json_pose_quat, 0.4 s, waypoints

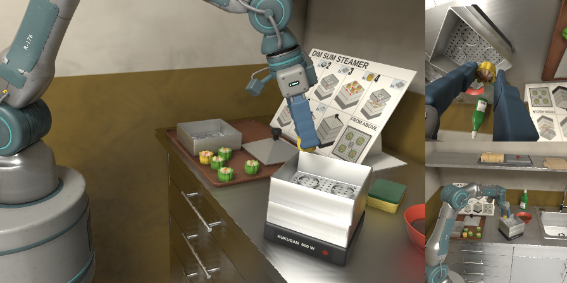R 559 -381 181, 31 -17 -94, 49 87 0, 35. Camera 84 -932 446, 41 83 -37, 90 -43 2
{"arm": {"position": [0.559, -0.381, 0.181], "rotation": [0.172, 0.250, 0.952, -0.043], "gripper": 0.035}}

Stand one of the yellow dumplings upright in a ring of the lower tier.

{"arm": {"position": [0.556, -0.451, 0.177], "rotation": [0.176, 0.389, 0.901, -0.077]}}
